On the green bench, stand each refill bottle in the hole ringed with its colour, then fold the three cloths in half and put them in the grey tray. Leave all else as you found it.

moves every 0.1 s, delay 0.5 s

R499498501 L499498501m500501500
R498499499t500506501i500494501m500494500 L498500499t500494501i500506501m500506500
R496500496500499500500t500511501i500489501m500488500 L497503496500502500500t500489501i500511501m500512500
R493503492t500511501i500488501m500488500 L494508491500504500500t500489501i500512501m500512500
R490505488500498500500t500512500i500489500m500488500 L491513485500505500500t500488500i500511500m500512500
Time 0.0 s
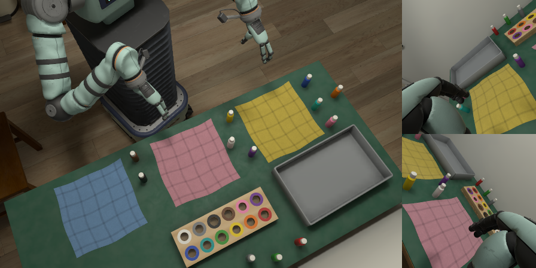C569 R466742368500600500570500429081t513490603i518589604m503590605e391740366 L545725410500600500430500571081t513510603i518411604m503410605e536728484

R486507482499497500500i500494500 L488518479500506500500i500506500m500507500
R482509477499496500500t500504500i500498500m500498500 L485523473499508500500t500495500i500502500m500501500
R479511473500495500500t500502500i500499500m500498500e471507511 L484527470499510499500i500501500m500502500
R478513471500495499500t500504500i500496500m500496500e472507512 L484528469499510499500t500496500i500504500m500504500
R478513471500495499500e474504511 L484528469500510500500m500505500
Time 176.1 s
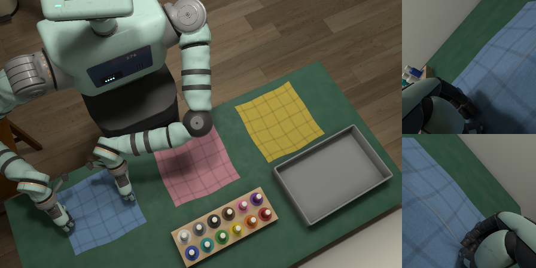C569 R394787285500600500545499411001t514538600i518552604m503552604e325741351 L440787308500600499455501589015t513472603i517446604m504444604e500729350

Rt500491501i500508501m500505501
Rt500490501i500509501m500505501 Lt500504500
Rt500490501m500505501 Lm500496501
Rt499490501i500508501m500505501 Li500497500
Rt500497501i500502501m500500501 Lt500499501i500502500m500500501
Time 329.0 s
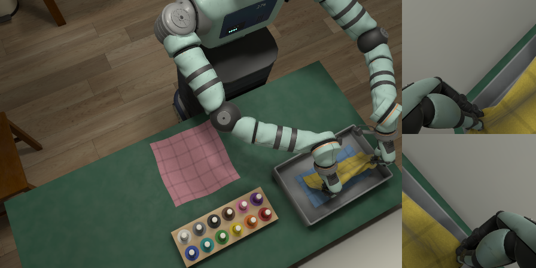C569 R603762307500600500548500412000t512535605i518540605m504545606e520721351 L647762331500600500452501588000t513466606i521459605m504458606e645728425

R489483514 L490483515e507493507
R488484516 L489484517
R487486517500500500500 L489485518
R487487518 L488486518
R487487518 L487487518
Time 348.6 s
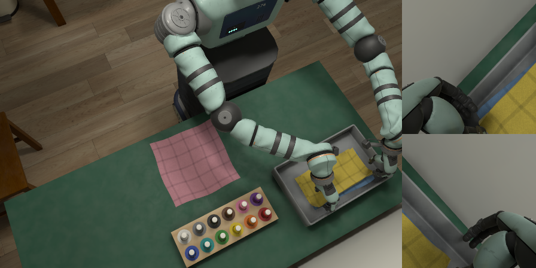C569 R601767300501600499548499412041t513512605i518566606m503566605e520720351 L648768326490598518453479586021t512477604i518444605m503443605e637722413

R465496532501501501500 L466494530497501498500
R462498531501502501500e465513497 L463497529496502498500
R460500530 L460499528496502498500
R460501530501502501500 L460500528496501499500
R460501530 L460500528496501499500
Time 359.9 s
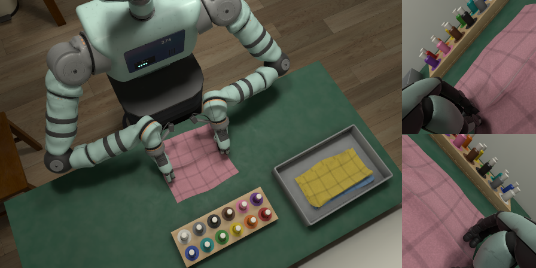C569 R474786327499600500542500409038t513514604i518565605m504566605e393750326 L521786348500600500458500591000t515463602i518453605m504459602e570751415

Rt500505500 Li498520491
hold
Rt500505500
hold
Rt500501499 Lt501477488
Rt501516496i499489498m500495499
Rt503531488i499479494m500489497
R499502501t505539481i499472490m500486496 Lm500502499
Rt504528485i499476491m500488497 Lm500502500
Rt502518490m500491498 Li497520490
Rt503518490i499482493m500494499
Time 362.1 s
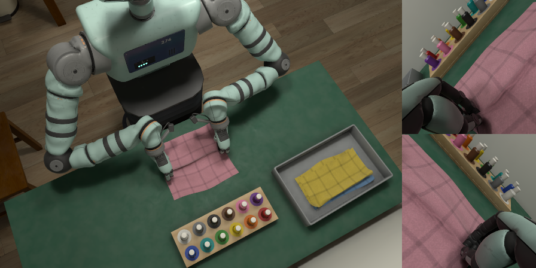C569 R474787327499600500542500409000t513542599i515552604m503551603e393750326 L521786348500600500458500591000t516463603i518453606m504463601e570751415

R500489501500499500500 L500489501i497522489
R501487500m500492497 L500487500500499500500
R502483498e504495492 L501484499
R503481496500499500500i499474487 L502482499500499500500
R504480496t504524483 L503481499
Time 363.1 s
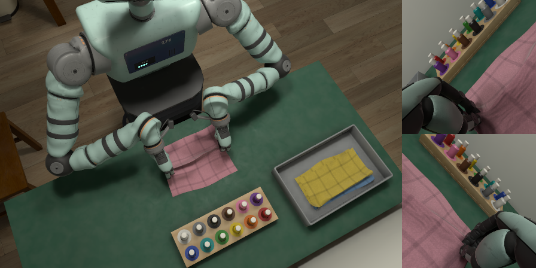C569 R475776326500600501543501410000t515543600i517552605m503548603e395748324 L522778347500600501457499590000t515461602i518453606m504463600e570750413

R510481493500499500500i498473487 L509481495
R511481493500499500500 L509481495500498500500
R511482493500499500500 L509482495
R511481492500499500500i498473486m500493496 L510482495
R511481493 L510481495500499500500
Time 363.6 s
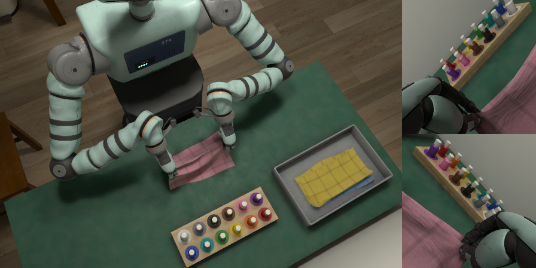C569 R478766322500600500545500411000t515544600i518552605m504546603e400745320 L524767345499600501456499590000t515461602i518453606m504463600e571746409

R509483493499499499500 L508483496
R507487495 L506487497
R504492498 L503491498
R501495500
hold
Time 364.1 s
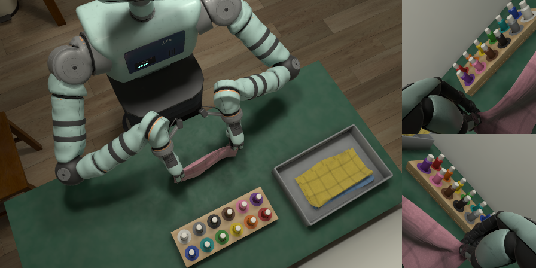C569 R484757318500600501546501411000t516544600i518551605m504546603e408739315 L530758342500600501454499589000t515461602i518453606m504463600e575740405

hold
hold
hold
hold
hold
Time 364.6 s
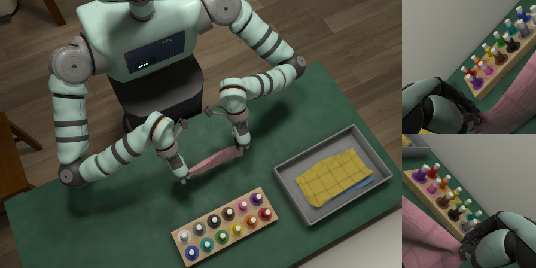C569 R488751315500600500547500412000t515544600i518552605m504546603e411735312 L533752340499600501453499588000t515461602i518453606m504463600e577735403

hold
hold
hold
hold
hold
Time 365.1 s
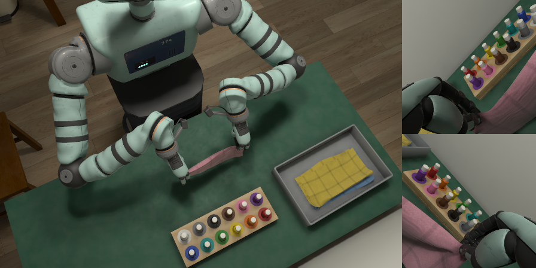C569 R488751315501600500547500412000t515544600i518552605m504546603e411735312 L533752340499600501453499588000t515461602i518453606m504463600e577735403

hold
hold
B500502500
B500510500
B500521500
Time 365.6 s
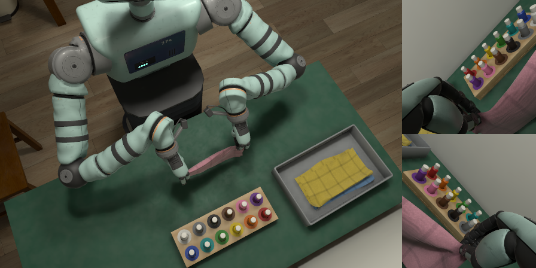C569 R488751315501600500547500412000t515544600i518552605m504546603e411735312 L533752340499600501453499588000t515461602i518453606m504463600e577735403

R503498503500500501500 B501532500
B501542500
B501551500
B501558500
B502562500
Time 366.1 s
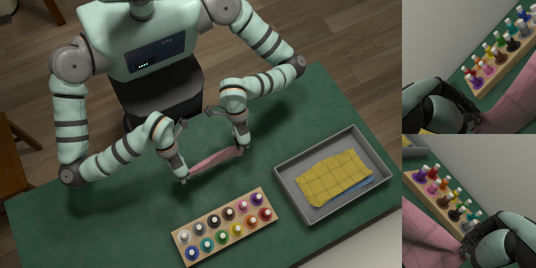C569 R489751315501600500547500412000t515544600i518552605m504546603e413735313 L533752340500600501453499588000t515461602i518453606m504463600e579735404

B502564500
B501564500
B501563500
B501559500
B501552500
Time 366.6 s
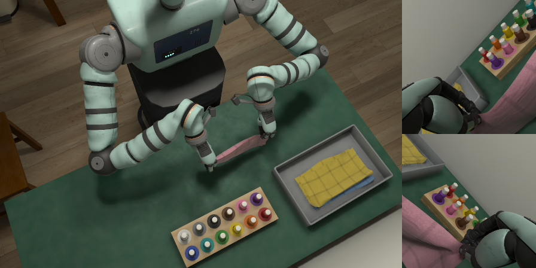C569 R511751326500600500547500412000t515544600i518552605m504546603e435735323 L556752351500600501453499588000t515461602i518453606m504463600e601735415

B501545500
B501535500
B501524500
B500513500
hold
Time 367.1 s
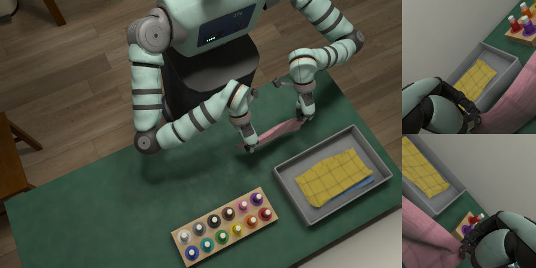C569 R543751341500600500547500412000t515544600i518552605m504546603e466735338 L588752366499600501453499588000t515461602i518453606m504463600e632735429

hold
hold
hold
hold
hold
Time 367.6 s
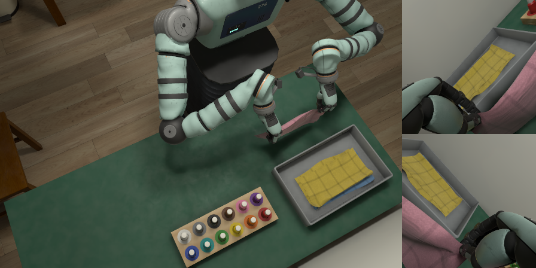C569 R559751349500600500547500412000t515544600i518552605m504546603e481735346 L604753374499600501453499588000t515461602i518453606m504463600e647735436

hold
hold
hold
hold
hold
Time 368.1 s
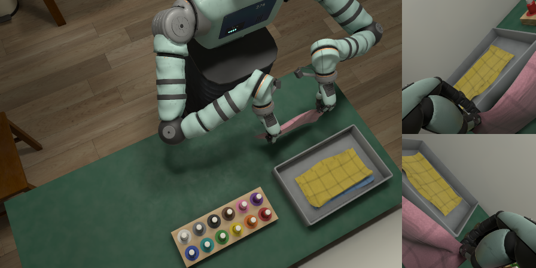C569 R558751349500600500547500412000t515544600i518552605m504546603e481735346 L603752373499600501453499588000t515461602i518453606m504463600e647735437

hold
R504499501 L504499501
R510501501 L510500500
R518502500 L518501500
R524503499 L525502500
R527504500 L527502499499499499500
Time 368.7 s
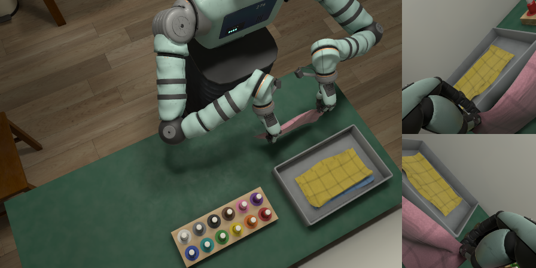C569 R558751349500600500547500412000t515544600i518552605m504546603e481735346 L603752374499600501453499588000t515461602i518453606m504463600e647735437

R527504498499499499500 L527502498
R524503495 L525502495
R520502491 L521502491
R516502488 L517501488
R512502486 L513501486
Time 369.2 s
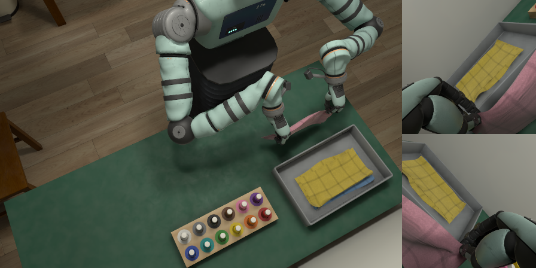C569 R567753348500600501547501412000t515544600i518552605m504546603e488736346 L612754373499600501453499588000t515461602i518453606m504463600e649736443

R510501485 L510501485
R509500484 L509500484
R508500483 L508500484
R508501483 L508501484
R507502484 L508502484
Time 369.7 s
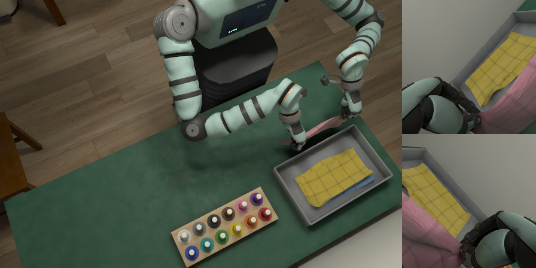C569 R579756343500600500548500412000t515544600i518552605m504546603e498736348 L624756368500600501452499588000t515461602i518453606m504463600e651736449

R507503486 L507503485
R506503488 L506503487
R506503488 L506503488m500501500
R506504488 L506503488
R505504489 L505504488
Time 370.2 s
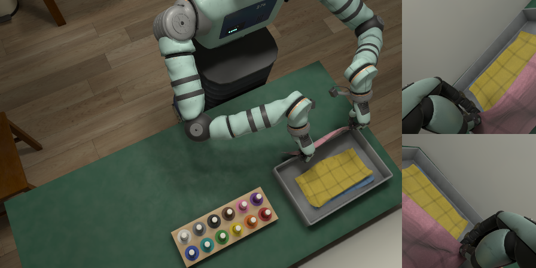C569 R584757334500600500548500412000t515544600i518552605m504546603e501733348 L630757359500600501452499588000t515461602i518453606m504463600e650736444

R505504489 L505505489
R505505488 L506504489
R506505488500500500500 L506504488
R506504489 L506505488
R505504489 L506505489
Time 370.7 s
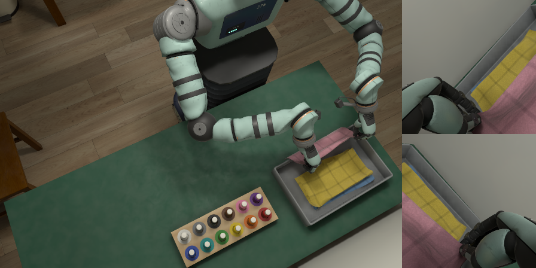C569 R589760326500600500548500412000t515544600i518552605m504546603e503732347 L634760351500600501452499588000t515461602i518453606m504464601e648736440

R505505488 L505505489
R505506489 L505505489
R505506490 L505506490
R504505491 L505506491
R504505492 L504505492
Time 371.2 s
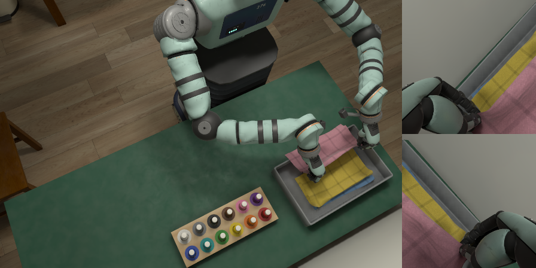C569 R592764319500600500548500412000t515544600i518552605m504546603e507730348 L638764344500600501452499588000t515461602i518453606m504464601e646736436

R504505492 L504505492
R503506493 L503506493
R503506493 L503506493
R503506493 L503506492
R503506493 L503506493
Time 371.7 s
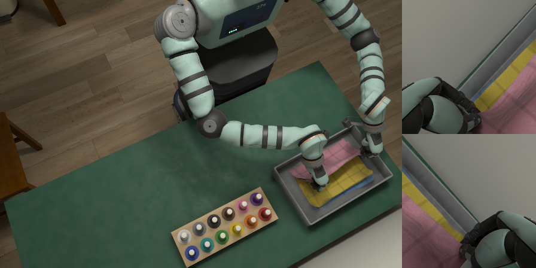C569 R596768313500600500548500412000t515544600i518552605m504546603e510729349 L641768338500600501452499588000t515461602i518453606m504464601e644736432

R503506493 L503506493
R503506493 L504505493
R503505493 L504505493
R503504493 L503504493
R502504494 L502504494
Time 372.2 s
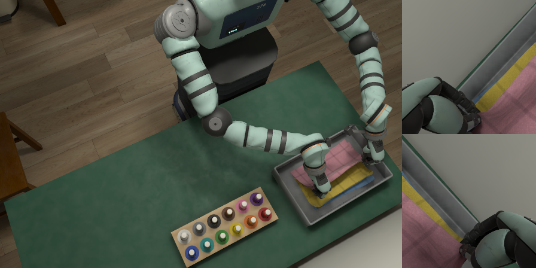C569 R598772309500600500548500412000t515544600i518552605m504546603e514728350 L644772334500600501452500588000t515461602i518453606m504464601e641736428

R502503495 L502504495
R502503496 L502502495
R500501498 L501500497
hold
hold
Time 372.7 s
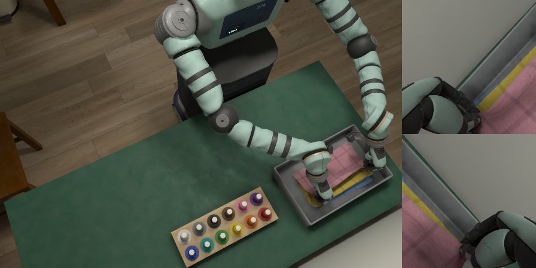C569 R600776304500600500548500412000t515544600i518552605m504546603e519726352 L646776329500600501452500588000t515461602i518453606m504464601e639736425

hold
hold
hold
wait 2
L498498501
hold
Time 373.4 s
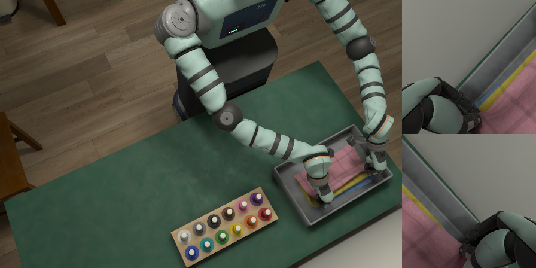C569 R602778302500600500548500412000t515544600i518552605m504546603e522725353 L647777327500600500452500588000t515461602i518453606m504464601e638735423

hold
L499498500t501478488
R499498500t501516490i498479491m500496498 Lt500484492i498517492m500498501
Rt499497500i499491497m500502501 L499498500t499501499i499504497m499490503
R499498500t497485504i498499500m500504503 L500498500t498507502i498501499m499490505
R498497500t496478505i496505500m500510503 L500497500t499516503i497494500m499486504
R498496500i497502500m500507503 L499496500t500514504i498497500m500492503
R499496500t499486501i499507500m500508500 L499496500t500515501i498491499m501489500
Rt500498500i500501500m500501500 L500497500t500503500i499498500m501497500
R499497501t500496500i501506500m500505500 L500497500t500504500i500494500m501493500
R499496500t500497500i501505500m500505500 L499496500t500505500i500492500m500491500
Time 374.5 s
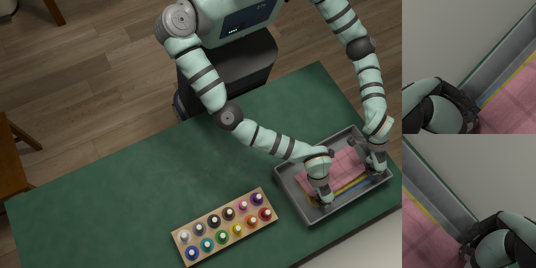C569 R602778302500600500548500412000t515541600i519551606m504547604e522725353 L647777327500600500452500588000t512461602i519452605m503458602e638735422

L499496500i500491500m500490500
R498497501i500502500 Li500493499m500492500
R498497501 L499497501m500495500
hold
hold
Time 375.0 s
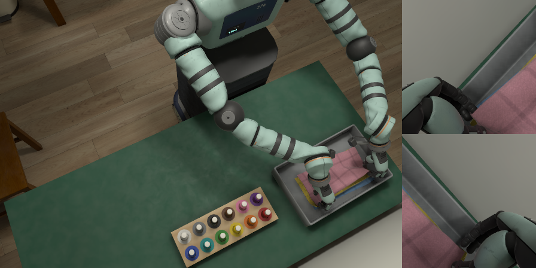C569 R602777301500600500548500412022t512522605i518556605m504556606e523724353 L648777326500600500452500588019t513477605i517445605m504446605e638735422

Li501502501m500500501
L499498501499500500500m500501501
L498499502495500497500i500503501m500502501
L498501503490499495500i500503500m500503500
L497502503487499494500
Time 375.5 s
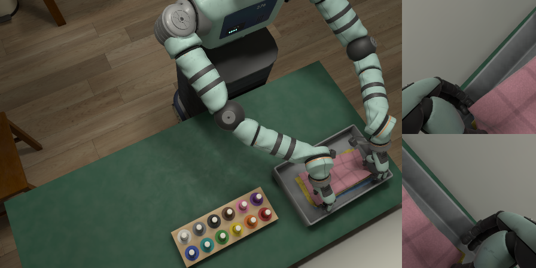C569 R602776301500600500548500412030t512519605i518560605m504561606e523724353 L648776326500600500452500588034t512482605i517435604m504435605e638734421

L497502504486500493500
L497503504486500492500m500501500
L497503503486500492500
L497503503486500492500
L497503503486500493500
L498503502490500495500
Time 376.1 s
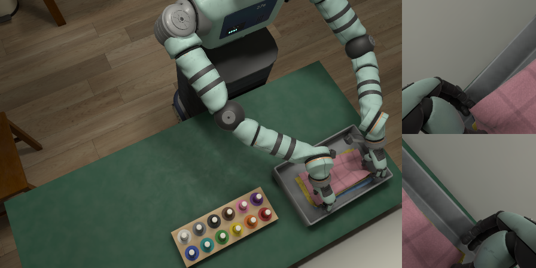C569 R602776301500600500548500412030t512519605i518560605m504561606e523724353 L647777326506599488452514587031t512482605i518439605m504438606e639739427

L498504502495500497500
L499504501
L499503500
L499501501
hold
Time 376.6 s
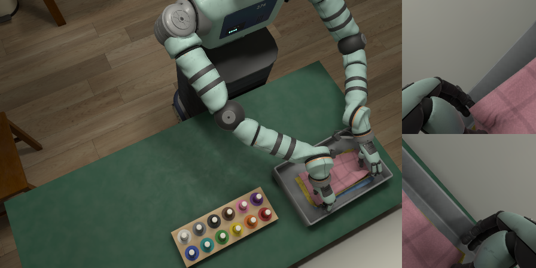C569 R602776301500600500548500412030t512519605i518560605m504561606e523724353 L647779327520590462456543579031t512482605i518439605m504439606e637748437

hold
hold
L500498499t500505500i500497500m500497500
L500498498t501504500i500498500m500498500
L500498498t501509500i499495500m500494500
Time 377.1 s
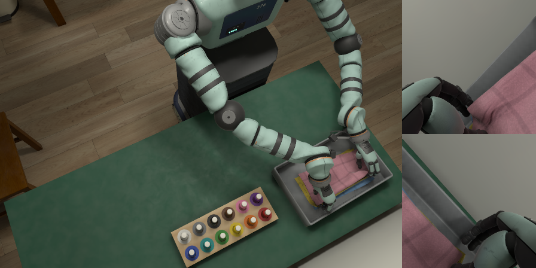C569 R602776301500600500548500412030t512519605i518560605m504561606e523724353 L647781327522588458457547577030t512482605i518439605m504439606e636750438

L500497498t501505500i499499500m500498500
L501497498t501511499i500494500m500494500
L501497498t501511499i500494500m500494500
Li500494500
Lt500508500i500497500
Li500499500m500500499
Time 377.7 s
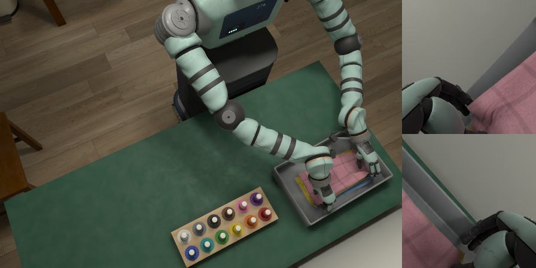C569 R602776301500600500548500412030t512519605i518560605m504561606e523724353 L647781327522588459457547577036t513485605i518436605m503436606e636750437

Lt500505500i500501500m500501500
hold
R498497501t500495500i500504500m500504500 L499498500500500500500t500510500i500495500m500495500
R498494501t500490500i500510500m500509500 L499494500502500501500t500511500i500495500
R498490501t500485500i500515500m500514500 L499490500503500502500m500495500
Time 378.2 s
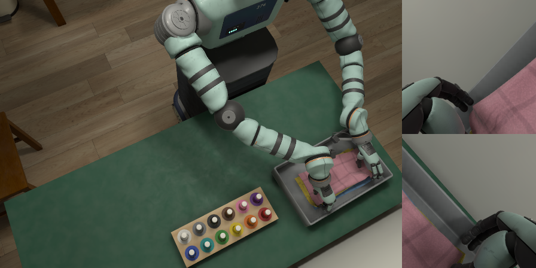C569 R602776301500600500548500412030t512519605i518560605m504561606e523724353 L648780326522588459457547577052t513493604i518429605m503429605e636749436

R499487502 L499486501504500502500
R498485503 L499483501505500502500t500499500
R497484503i500502500 L499482502505500502500t500495500
R495483504 L498480503506500503500t500494501e508486493
R492482507 L497477505507500504500t500495500
R491481509 L497476507508500504500
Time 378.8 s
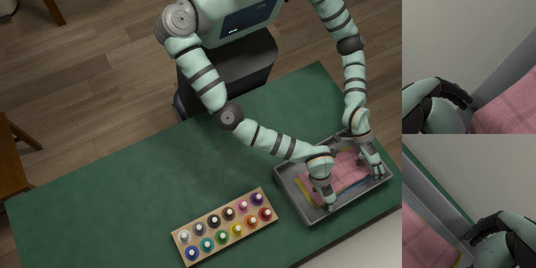C569 R602774301500600500548500412052t512508605i518572606m504572606e522724353 L648778326520590462456543579066t513503604i518425605m503425605e637748435

R491482509e491497493 L496477508508500504500
R493485507 L497480507507500503500
R495489505 L497485505505500503500
R496493504 L498491503503500502500
hold
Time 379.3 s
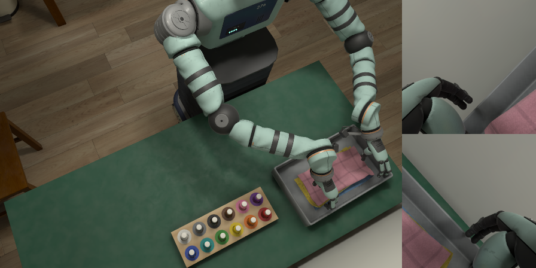C569 R600765303500600500548500412060t512503605i518576606m504576606e519723350 L647768327515595472454531583061t513498604i518425605m503424605e641741433

R499498501
L499498501
hold
R497498503t501494500i500505500m500506500 L498498503t500505500i500496500m500496500
R494497506t501489500i500511500m500511500 L495497506t500510500i500490500m500490500
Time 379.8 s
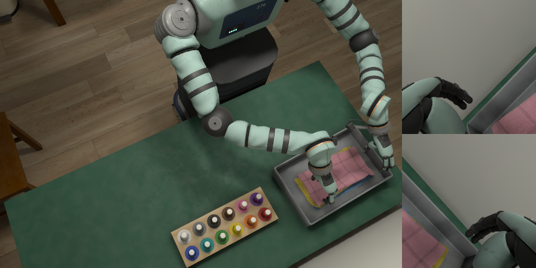C569 R598760306500600500548500412060t512503605i518576606m504576606e514722347 L646761330510598482453521586060t513497604i518425605m503424605e643737431

R488496511t500488499m500513500 L492496512501500501500t500513499i500490500m500487500
R482496518i500508499 L489495520503501501500i500491499
R476495524t500496499 L485494528503501501500
R471494529 L481493533504500502500
R468493532501501500500 L479492537505500502500e507502518
